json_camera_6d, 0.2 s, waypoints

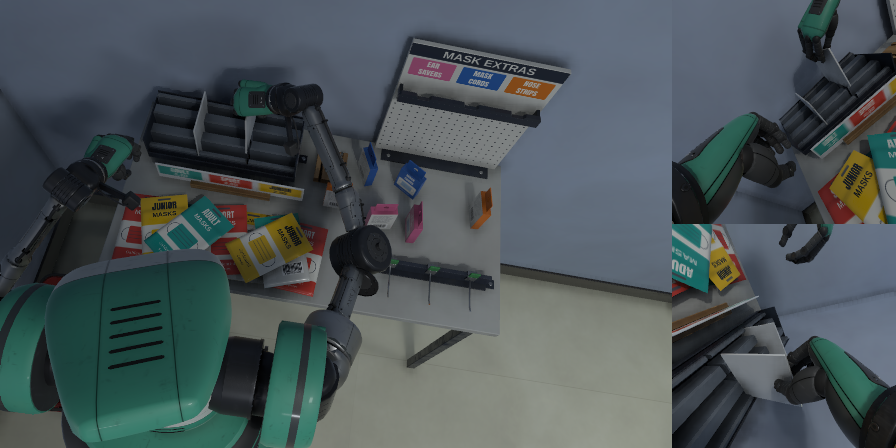R -200 -266 1249, -16 -14 98, -99 -2 -16, 0, tips 15 39 124, 22 54 126, 4 53 124, -12 50 122, -28 50 109. L -441 -127 1152, -10 13 99, -31 94 -16, 20, tips 15 -29 124, 21 -64 125, 4 -64 125, -12 -65 122, -28 -67 110. Base. Camera 2043, 13 -40 -91
{"right": {"position": [-0.200, -0.266, 1.249], "rotation": [-0.040, 0.990, 0.136, -0.986, -0.017, -0.164], "gripper": 0.000, "thumb": [0.015, 0.039, 0.124], "index": [0.022, 0.054, 0.126], "middle": [0.004, 0.053, 0.124], "ring": [-0.012, 0.050, 0.122], "little": [-0.028, 0.050, 0.109]}, "left": {"position": [-0.441, -0.127, 1.152], "rotation": [0.945, 0.325, 0.048, -0.314, 0.936, -0.158], "gripper": 0.020, "thumb": [0.015, -0.029, 0.124], "index": [0.021, -0.064, 0.125], "middle": [0.004, -0.064, 0.125], "ring": [-0.012, -0.065, 0.122], "little": [-0.028, -0.067, 0.110]}, "base": [0.000, 0.000, 0.000]}

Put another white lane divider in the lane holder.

{"right": {"position": [-0.203, -0.254, 1.265], "rotation": [-0.042, 0.980, 0.192, -0.990, -0.015, -0.140], "gripper": 0.001, "thumb": [0.016, 0.056, 0.117], "index": [0.020, 0.043, 0.122], "middle": [0.004, 0.050, 0.123], "ring": [-0.012, 0.048, 0.121], "little": [-0.028, 0.051, 0.109]}, "left": {"position": [-0.441, -0.127, 1.152], "rotation": [0.945, 0.325, 0.048, -0.314, 0.936, -0.158], "gripper": 0.019, "thumb": [0.015, -0.030, 0.124], "index": [0.021, -0.064, 0.125], "middle": [0.004, -0.064, 0.125], "ring": [-0.012, -0.065, 0.122], "little": [-0.028, -0.067, 0.109]}, "base": [0.000, 0.000, 0.000]}
